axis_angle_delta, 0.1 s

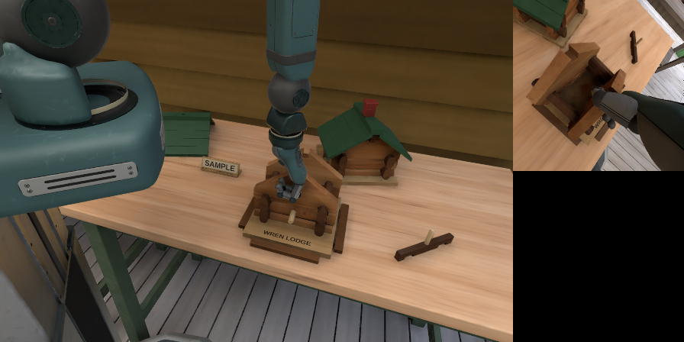R 363 81 941, -46 37 -80, 63 -49 -60, 0, tips 57 85 75, 22 57 85, 5 58 90. Base. Camera 132 -428 1375, 30 76 -57, 93 -35 2

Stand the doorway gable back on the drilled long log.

position: -0.1 0.0 0.0; rotation: -0.68 0.54 0.49 0.4; thumb: 2.7 -2.6 1.4; index: 0.0 0.0 0.0; middle: 0.0 0.1 -0.1
base: 0.0 0.0 0.0
